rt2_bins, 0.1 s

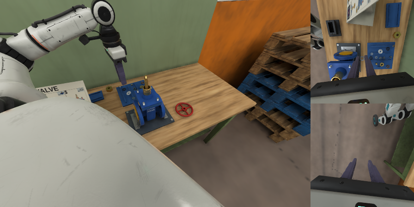R 381 -588 1128, 0 0 -100, 40 92 0, 45. L 352 450 1019, 1 1 -100, 30 95 1, 19. Base. Head 40 49. Camera 129 50 1332, 50 43 -75, 64 -76 0

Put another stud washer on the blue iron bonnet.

0 128 128 128 128 128 128 164 126 110 135 128 128 128 223 128 128 128 128 128
